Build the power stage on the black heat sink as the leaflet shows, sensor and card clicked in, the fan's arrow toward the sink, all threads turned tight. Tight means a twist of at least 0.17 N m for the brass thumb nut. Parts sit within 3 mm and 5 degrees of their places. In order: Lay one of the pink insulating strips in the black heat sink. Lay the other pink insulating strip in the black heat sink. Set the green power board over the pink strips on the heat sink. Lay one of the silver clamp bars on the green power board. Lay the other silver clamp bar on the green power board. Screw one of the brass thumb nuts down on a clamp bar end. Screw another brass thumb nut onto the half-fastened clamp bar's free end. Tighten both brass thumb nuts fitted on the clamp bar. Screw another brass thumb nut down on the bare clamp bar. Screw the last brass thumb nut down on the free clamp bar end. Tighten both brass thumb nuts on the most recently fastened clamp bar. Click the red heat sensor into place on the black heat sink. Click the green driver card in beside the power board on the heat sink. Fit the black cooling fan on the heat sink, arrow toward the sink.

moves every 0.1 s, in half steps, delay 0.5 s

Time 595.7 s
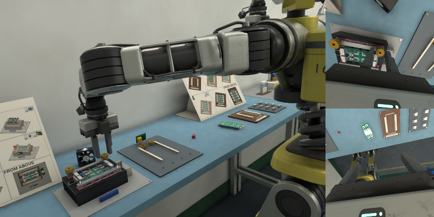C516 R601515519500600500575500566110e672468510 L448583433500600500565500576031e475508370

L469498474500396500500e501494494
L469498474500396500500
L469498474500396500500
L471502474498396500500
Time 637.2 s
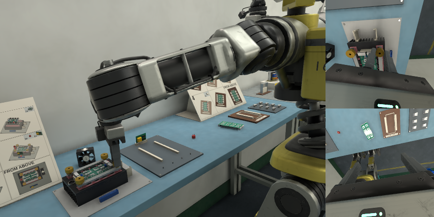C516 R601515519500600500575500566110e672467511 L461585418499600500519500402022e483516351

L500502500500618500500
L500502500500618500500
L500502500500618500500
L500502500500618500500
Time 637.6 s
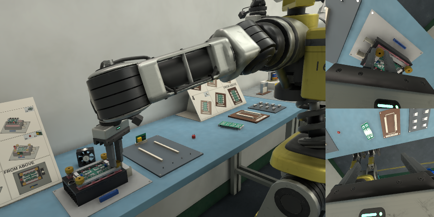C516 R601515519500600500575500566110e672467511 L461585418500600500435500424022e483515351

L500502500500618500500
L500502500500618500500
L500502500500618500500
L500502500500618500500
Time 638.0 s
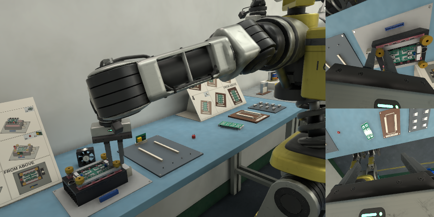C516 R601515519500600500575500566110e672467511 L461585418500600500400500503022e483515351

L498502500500618500500e498494500
L498502500500618500500
L498502500500618500500
L498502500500618500500
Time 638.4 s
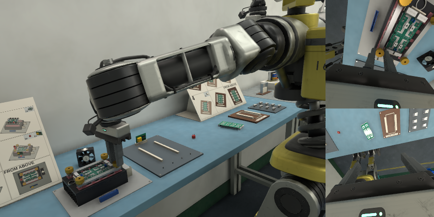C516 R601515519500600500575500566110e672467511 L461585418500600500440500580022e483515351

L500502500502618500500
L500502500502618500500
L500502500500592500500
L498502500500544500500
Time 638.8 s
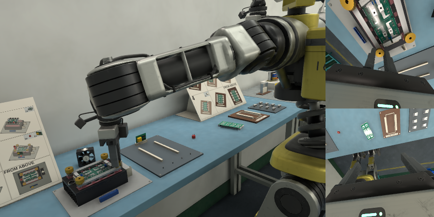C516 R601515519500600500575500566110e672467511 L461585418500600499514500599022e483515352

L498502500500512500500
hold
hold
L500502500500448500510
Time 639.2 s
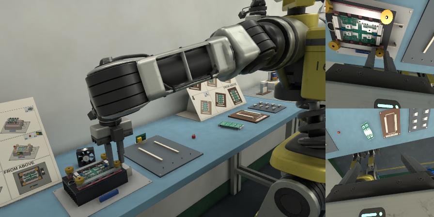C516 R601515519500600500575500566110e672467511 L461585418500600500585500553022e483515352

L500502500500398500508
L500502500500382500500
L500500500500382500500
L500500500500382500500
